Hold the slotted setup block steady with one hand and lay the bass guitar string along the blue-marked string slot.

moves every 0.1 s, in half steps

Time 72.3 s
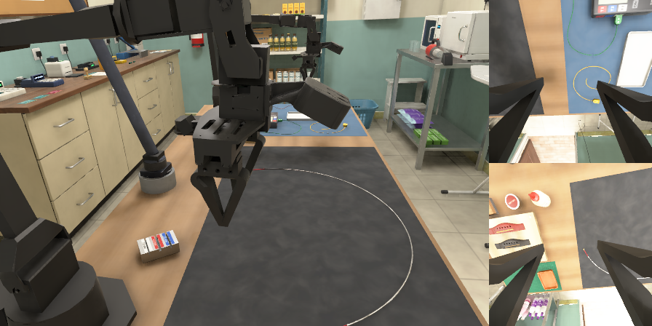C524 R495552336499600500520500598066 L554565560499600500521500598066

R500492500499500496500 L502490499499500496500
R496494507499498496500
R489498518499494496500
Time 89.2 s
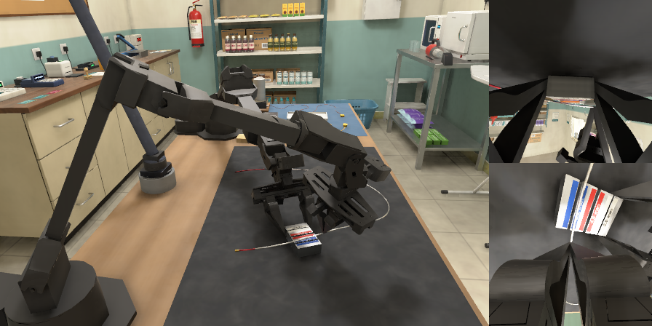C524 R537603392499595532448472580000 L522609398520563425597500526050

R503466503502496491500
hold
hold
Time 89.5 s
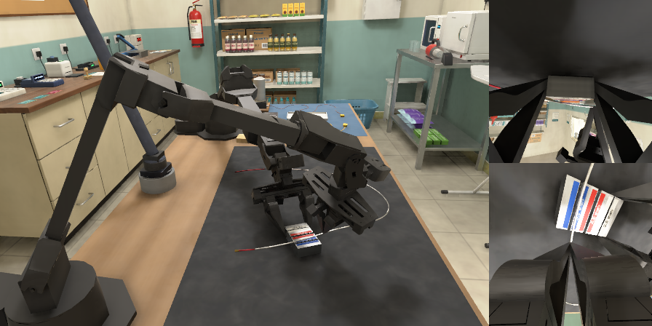C524 R537603392499595532447472580000 L522609398520563425597500526050

R503466503503492489500
R499468504504488486500
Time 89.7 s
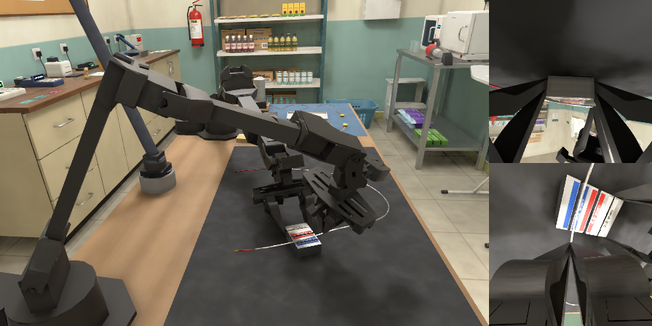C524 R537603392499595532447472580000 L522609398520563425597500526050

R501474504504488484500
R503476503
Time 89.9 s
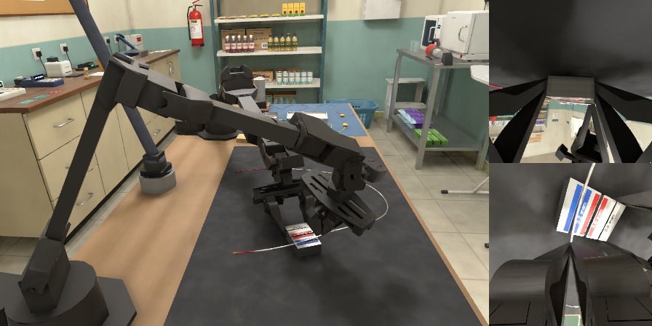C524 R536604392499595532443473577000 L522609398520563425597500526050

R506474505
R507474504
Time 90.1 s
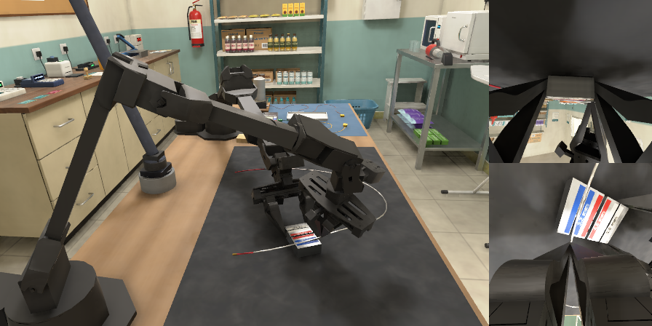C524 R536605392500595533442473577000 L522609398520563425597500526050

R506476505
R506474505
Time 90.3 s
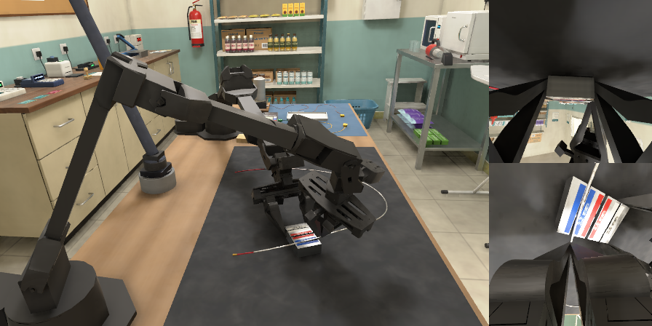C524 R536605392500594533442473577000 L522609398520563425597500526050

hold
hold
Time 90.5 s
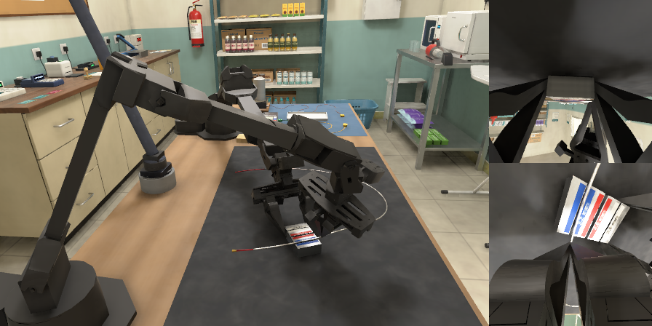C524 R536605392501594533442473577000 L522609398520563425597500526050

hold
hold
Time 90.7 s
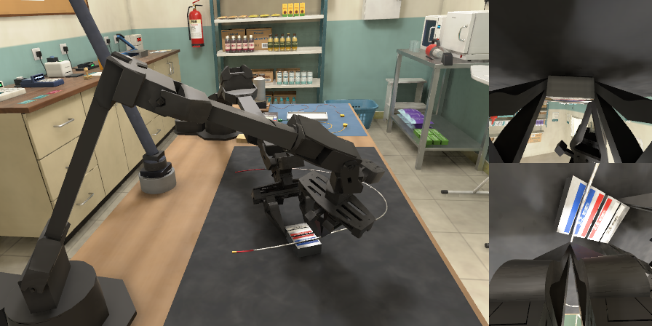C524 R536605392501594533442473577000 L522609398520563425597500526050

hold
hold
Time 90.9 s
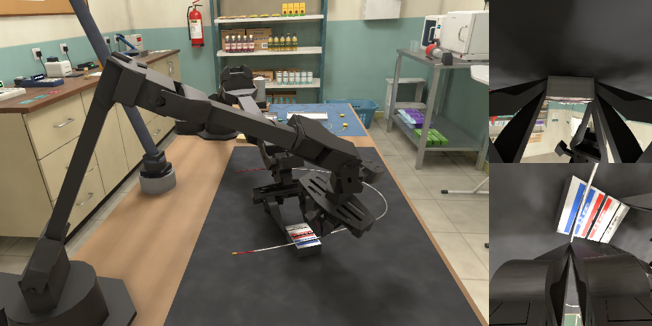C524 R536605392501594533442473577000 L522609398520563425597500526050

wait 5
R506476498500502492500
R507478496500504492500
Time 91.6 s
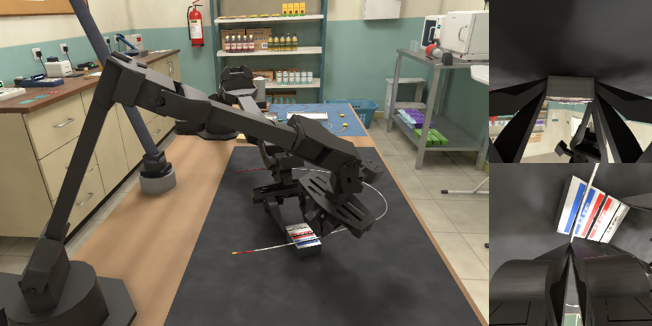C524 R536605392501594533442474577000 L522609398520563425597500526050

R507482494498506492500
R505486496
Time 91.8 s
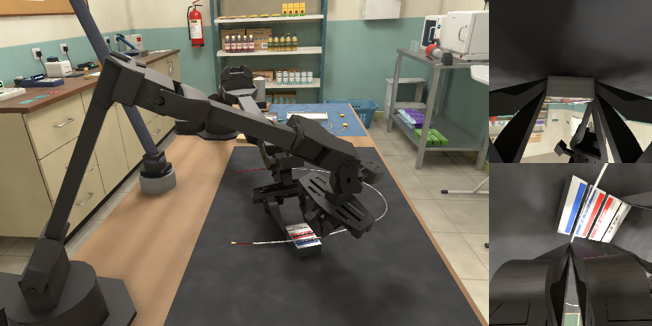C524 R537605392502594533443474578000 L522609398520563425597500526050

R505486496
hold
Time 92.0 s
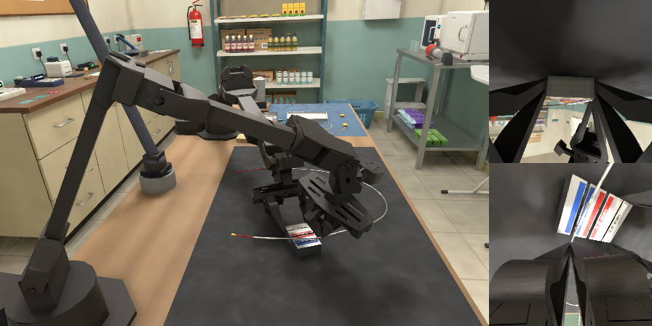C524 R537605392502595532444475579000 L522609398520563425597500526050

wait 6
R505484494
R504486493498498494500
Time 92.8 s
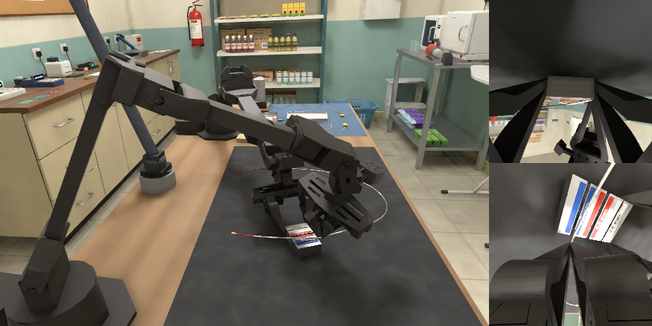C524 R537605392503595532444475579000 L522609398520563425597500526050

R504486491496498493500
hold
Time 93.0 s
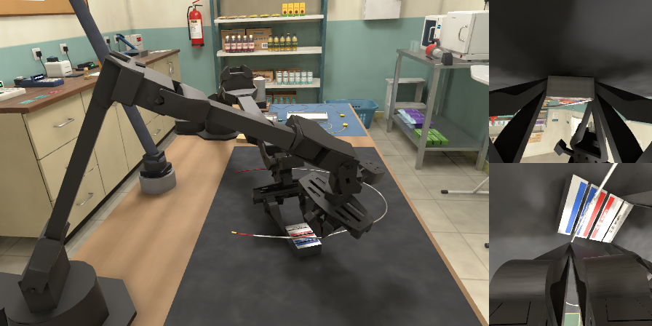C524 R537606392503595532444475579000 L522609398520563425597500526050

R504486491
hold
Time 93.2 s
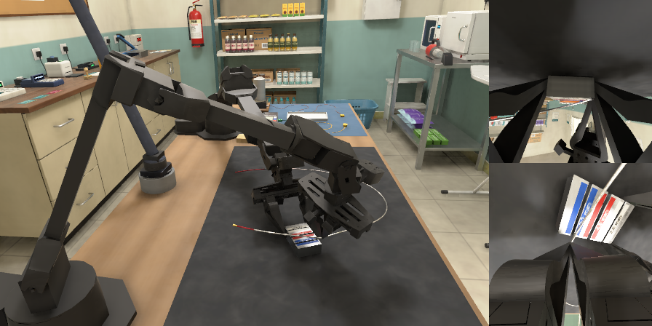C524 R537606392503595532443476579000 L522609398520563425597500526050

hold
hold
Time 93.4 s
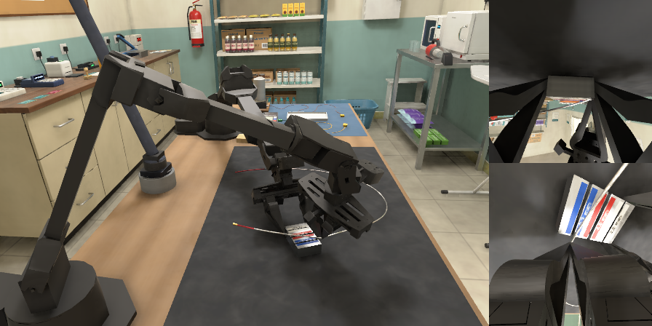C524 R537606392503595531443476579000 L522609398520563425597500526050

hold
hold
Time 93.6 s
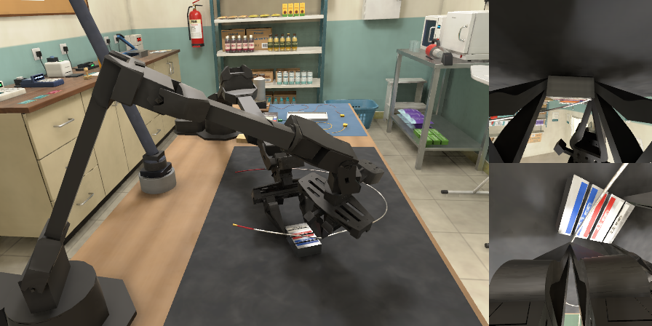C524 R537606392503595531443476579000 L522609398520563425597500526050

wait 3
R508478491498498494500
R512472492
R517466493
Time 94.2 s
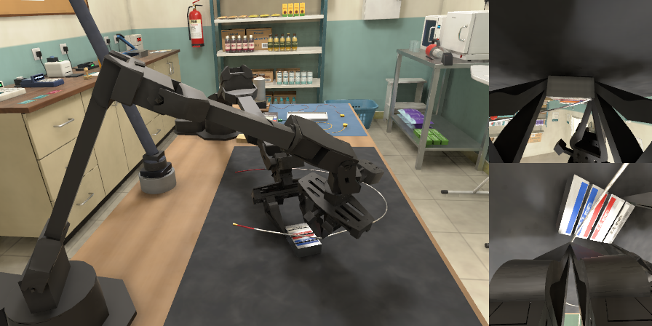C524 R537606392503595531443476579000 L522609398520563425597500526050

R519462494500498492500
R518464499
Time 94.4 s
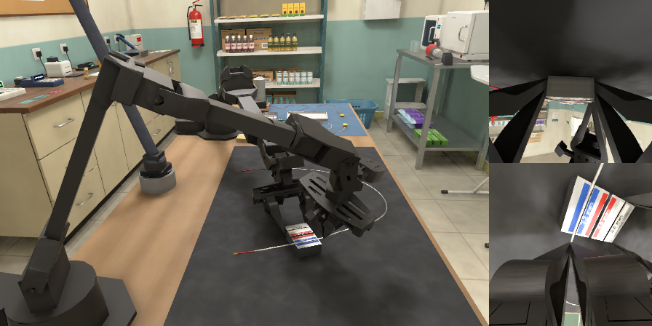C524 R537605391503595530442477578000 L522609398520563425597500526050

hold
hold
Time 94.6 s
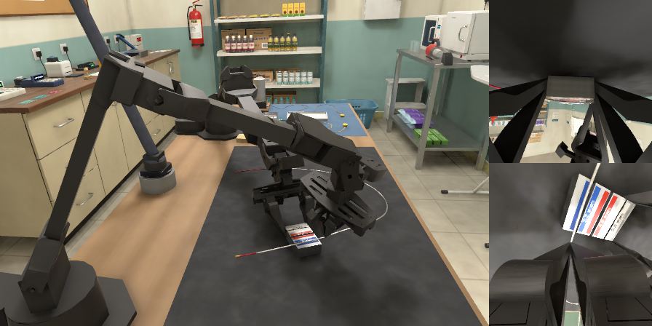C524 R538604391504595530442477578000 L522609398520563425597500526050

hold
R511472503
R510472505
R509472508
hold
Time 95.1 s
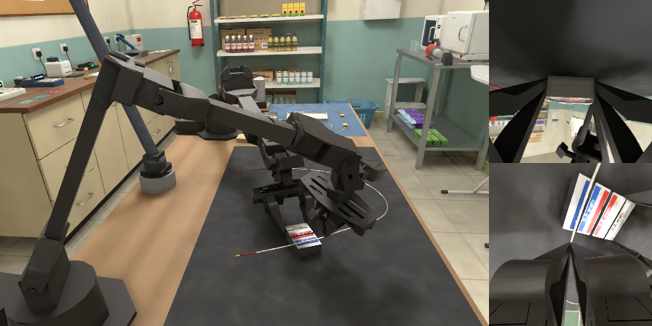C524 R538604391504595530442477578000 L522609398520563425597500526050

R509472510
R509472508
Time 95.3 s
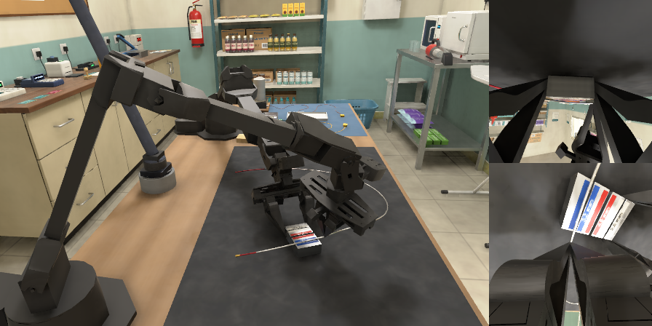C524 R538604391504595530442477578000 L522609398520563425597500526050

R509472508502498493500
R510472505
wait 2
R508474506
R508478506
R506482505500500494500
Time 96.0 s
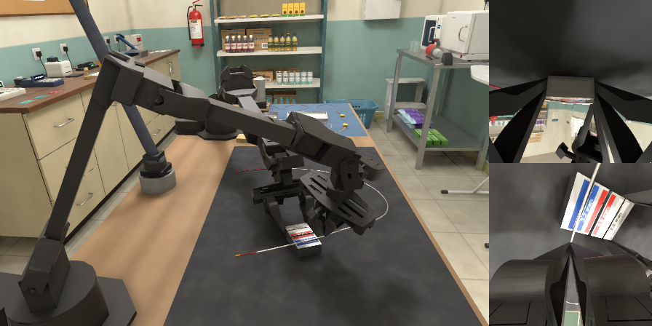C524 R538604392504595530442477578000 L522609398520563425597500526050

R504484505
R502488506
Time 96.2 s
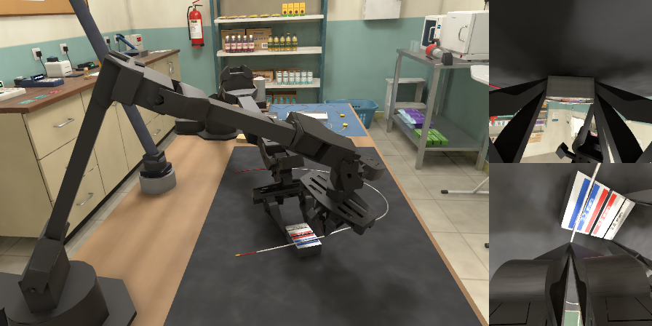C524 R538604392504595530442478578000 L522609398520563425597500526050

R499492504
R499492504
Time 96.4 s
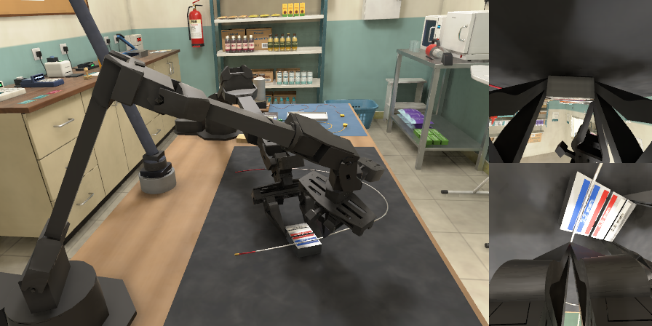C524 R538605392504595530442478578000 L522609398520563425597500526050

R501492502
hold
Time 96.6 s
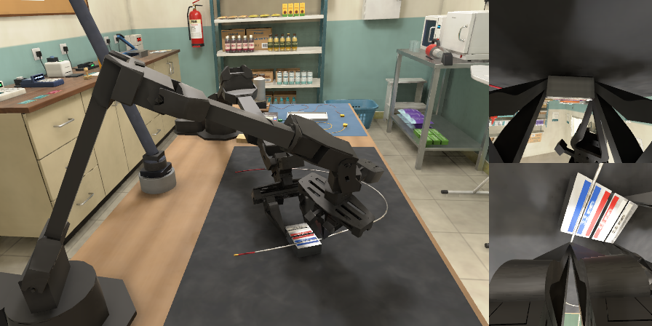C524 R537606392504595530442478578000 L522609398520563425597500526050

hold
hold
R503484503
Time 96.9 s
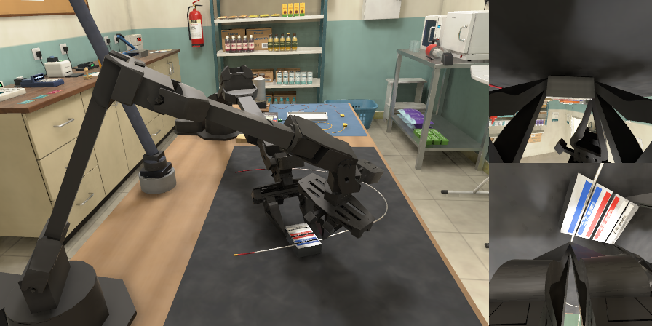C524 R537606392504595530442478578000 L522609398520563425597500526050

R503484503503502495522
hold
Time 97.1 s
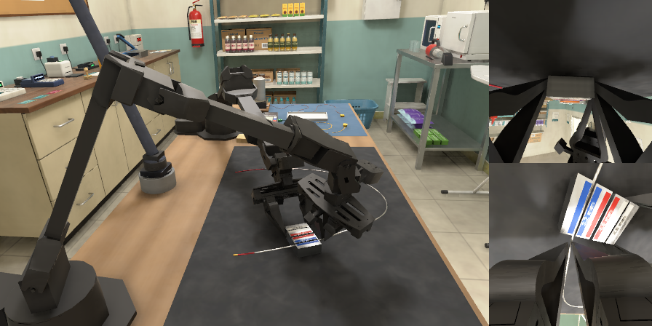C524 R537606392504595530442478579005 L522609398520563425597500526050

hold
hold
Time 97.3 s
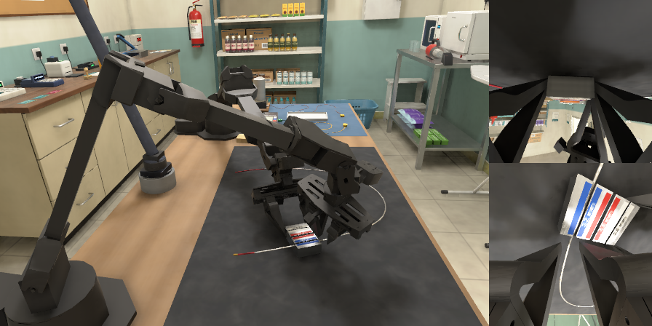C524 R537606392504595530442478579022 L522609398520563425597500526050

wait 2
R505478503
R504466501
R503450497
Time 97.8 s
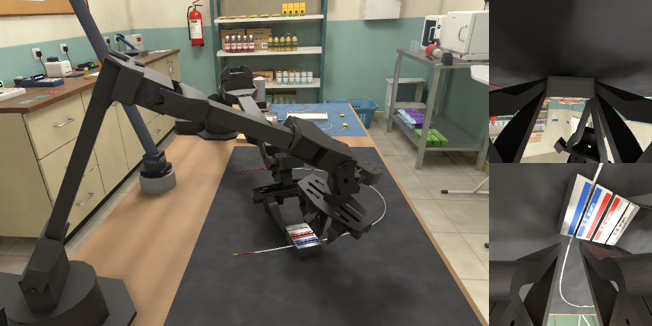C524 R537606392504595530442478579022 L522609398520563425597500526050

R502426491
R504398486
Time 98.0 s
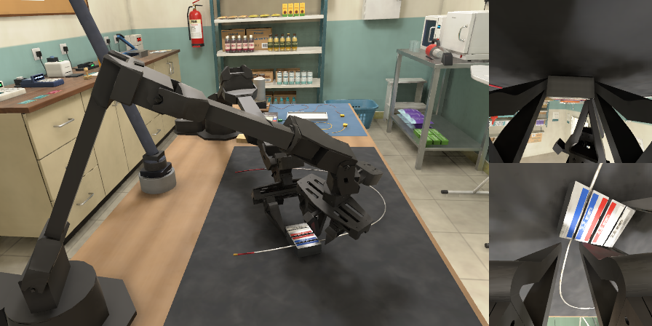C524 R536605391502595530443477579022 L522609398520563425597499525050

R509384487501500489500
R511384488
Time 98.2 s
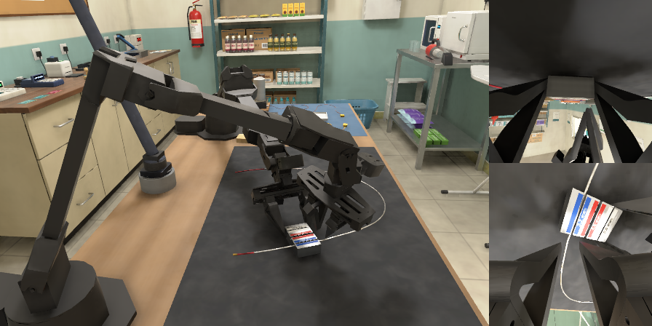C524 R535601390502596529443477579022 L522609398520563425597499525050

R512408492
R511428495 L507478496496498499500
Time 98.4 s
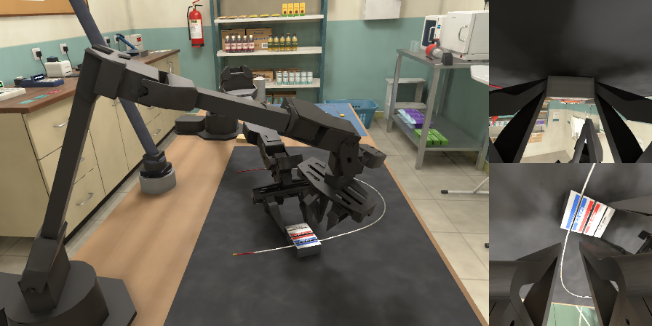C524 R536596389502596529443477579022 L522609398520563425597499525050

R512442497503500489500
hold
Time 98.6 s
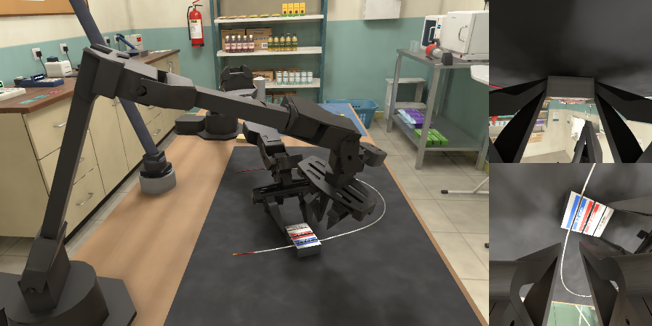C524 R536595389502596529443477579022 L522609398520563425597499525050

R511450501 L502456491493500498500
hold
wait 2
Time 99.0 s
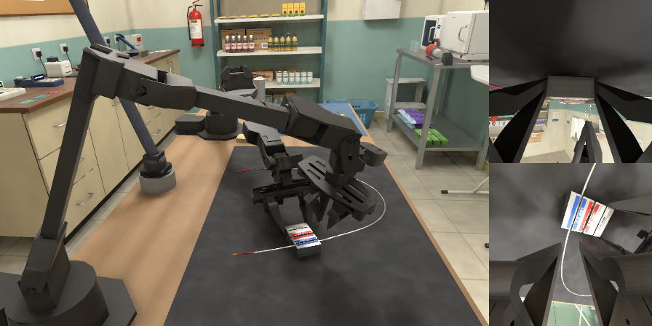C524 R536595389502596529443477579022 L522609398520563425597500525050

R508448493 L502456491493500498516
R504442486
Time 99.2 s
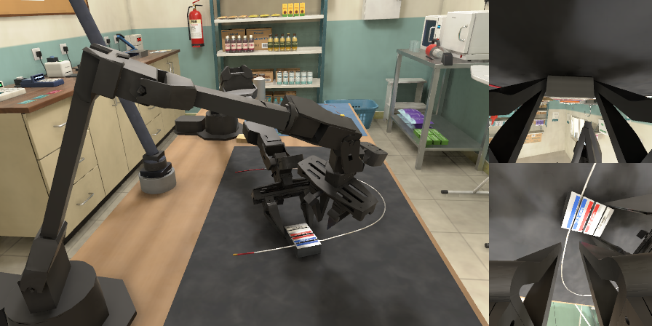C524 R536595389502596529443477579022 L523609398520563425597500526059

R499432469 L502456491
R493424456 L495456491
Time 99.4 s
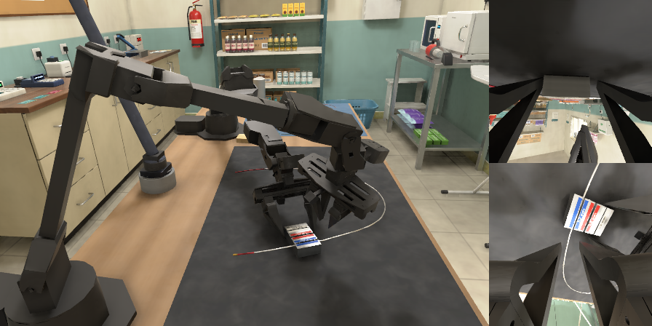C524 R536593387503596529443478579022 L523609398520563425597500526066

R486422446 L494460495
R483420440 L495458504496500499500
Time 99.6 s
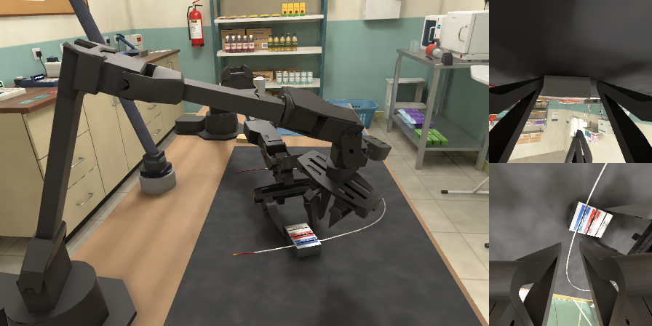C524 R535589382503596529442478579022 L523609398520563425597500526066

R480420439 L492440517
R481420441 L489414528
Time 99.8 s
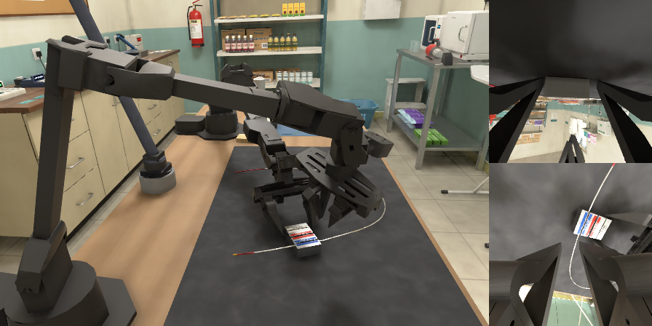C524 R534587379503596529442478579022 L523609400520563425596501527066

R481428449 L486384544
R486436460 L486352552
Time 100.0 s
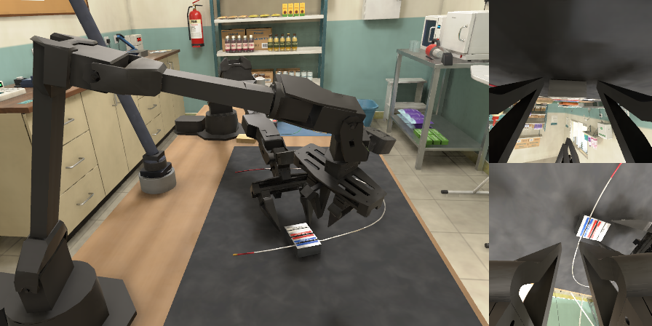C524 R532583373504595529442478579022 L521607405520566428596500526066

R491448476 L484324561
L484316565
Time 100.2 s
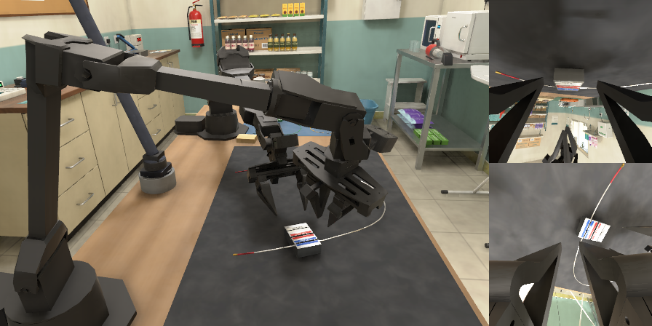C524 R531581371504595530443478579022 L520599410519566428597500526066

L486334560
L491358548
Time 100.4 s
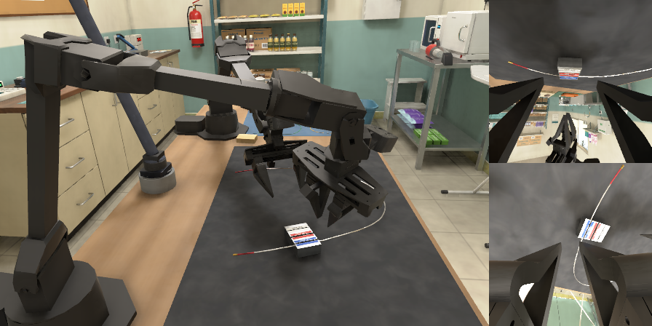C524 R531581371503595530443478579022 L518591415520566427597500526066

L496390530
L501414516
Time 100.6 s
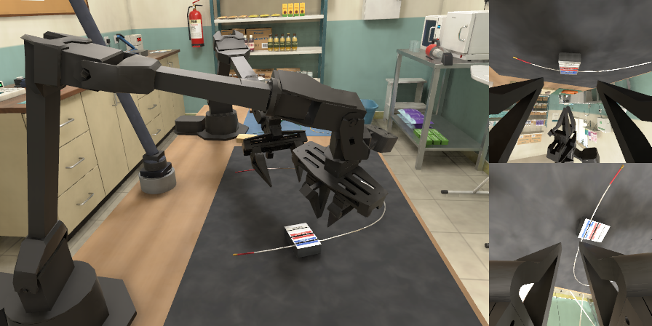C524 R531581371503595530443478579022 L518587417520565427597500526066

hold
hold
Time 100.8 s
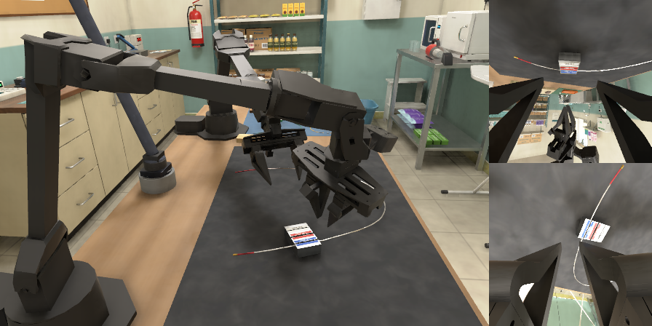C524 R531581371503595530443478579022 L518587417520565427597500526066

hold
hold
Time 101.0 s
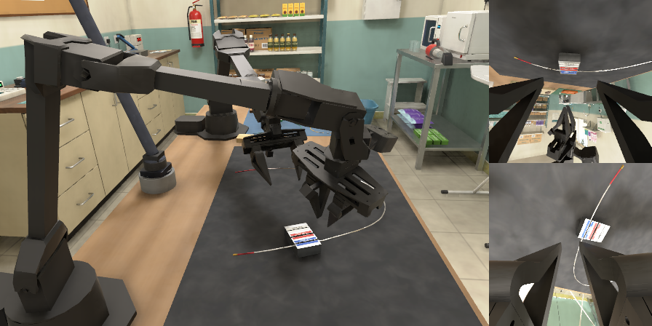C524 R531581371503595530443478579022 L518587418520565427597500526066

hold
hold
